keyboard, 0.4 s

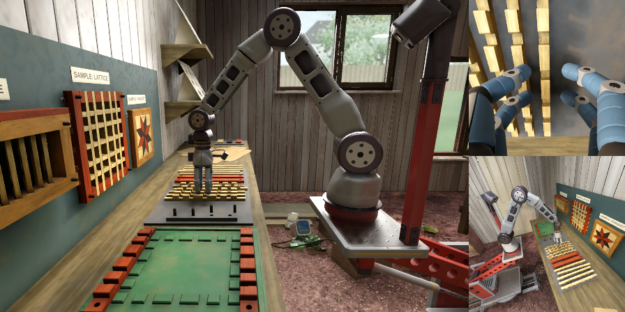R -112 336 926, 0 100 0, -1 0 -100, 35, tips 18 -25 147, 18 26 147, -18 25 147, -18 -26 147. Camera 1245, 0 23 97, 100 0 0

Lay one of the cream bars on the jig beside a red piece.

> d1 f7 s1 x15 thumb 0 8 0 index 0 -8 0 middle 0 -8 0 ring 0 8 0
